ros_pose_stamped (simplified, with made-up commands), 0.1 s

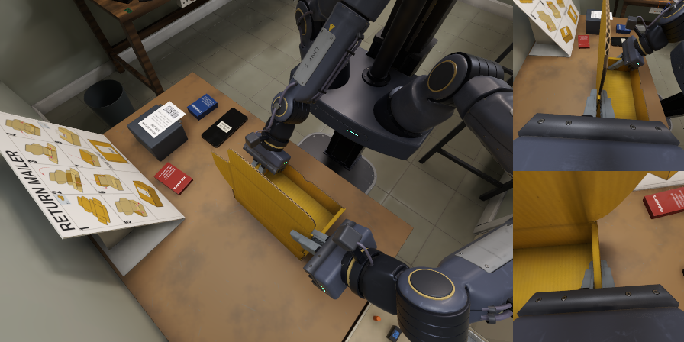R 512 -53 26, 60 -2 -80, -3 -100 0, 9. L 577 141 167, -4 -76 -65, -100 5 0, 6. Base. Camera 713 165 643, -33 -33 -88, -68 74 -2
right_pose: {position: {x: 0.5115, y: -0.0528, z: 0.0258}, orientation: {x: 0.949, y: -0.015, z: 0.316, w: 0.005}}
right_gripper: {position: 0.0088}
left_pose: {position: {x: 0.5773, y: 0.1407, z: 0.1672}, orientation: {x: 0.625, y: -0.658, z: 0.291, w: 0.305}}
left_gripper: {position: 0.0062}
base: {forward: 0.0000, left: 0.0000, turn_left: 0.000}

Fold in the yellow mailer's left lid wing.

right_pose: {position: {x: 0.5123, y: -0.0529, z: 0.0249}, orientation: {x: 0.945, y: -0.015, z: 0.328, w: 0.005}}
right_gripper: {position: 0.0348}
left_pose: {position: {x: 0.5777, y: 0.1404, z: 0.1670}, orientation: {x: 0.627, y: -0.655, z: 0.292, w: 0.304}}
left_gripper: {position: 0.0003}
